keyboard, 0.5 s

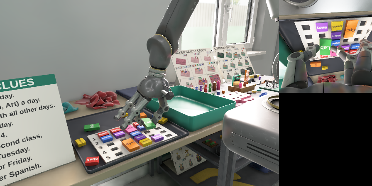R 22 312 672, -19 98 6, -89 -14 -44, 34, tips 0 -31 176, 30 111 168, 0 27 178, -30 113 166. Base. Camera 387, -1 29 96, 100 3 0

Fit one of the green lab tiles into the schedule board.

> d6 f2 s4 q5 x15
